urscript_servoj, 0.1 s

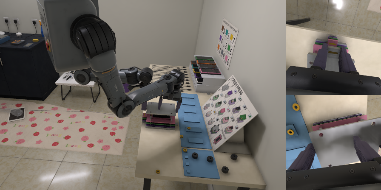R joints 13 -9 -9 85 -6 -105 -40, 478 -96 126, -10 7 -99, -84 53 12, 94. L joints 4 -2 -38 96 0 -102 5, 369 -4 114, -2 2 -100, 54 84 1, 30. Torso joints 577. Base. Camera -154 -921 828, 42 75 -52, 88 -47 3
servoj([0.2297, -0.1607, -0.1655, 1.4860, -0.1052, -1.8267, -0.6997]) # right
rq_move(0) # right
servoj([0.0656, -0.0423, -0.6580, 1.6839, 0.0065, -1.7852, 0.0859]) # left
rq_move(174) # left
set_torso([0.577])
set_base([0.000, 0.000, 0.0000])

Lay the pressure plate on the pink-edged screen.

servoj([0.2258, -0.1660, -0.1615, 1.4769, -0.1067, -1.8269, -0.7050]) # right
servoj([0.0683, -0.0404, -0.6582, 1.6770, 0.0110, -1.7636, 0.0941]) # left
rq_move(198) # left
set_base([0.000, 0.000, -0.0003])
